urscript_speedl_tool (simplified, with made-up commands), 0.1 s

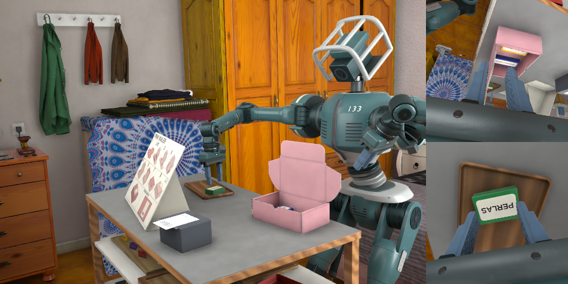R -14 442 1720, 5 100 -5, -71 0 -71, 52. L 425 292 1241, -37 82 44, -77 0 -64, 24. Base. Camera 503, -1 16 99, 100 5 0

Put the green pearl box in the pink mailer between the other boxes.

right: speedl(in_tool([-0.008, -0.001, 0.015, -0.01, -0.04, -0.03]), a=5)
right: rq_move(134)
left: speedl(in_tool([0.000, 0.000, 0.000, 0.00, 0.00, 0.00]), a=5)
left: rq_move(198)
set_base([0.000, 0.000, 0.00])
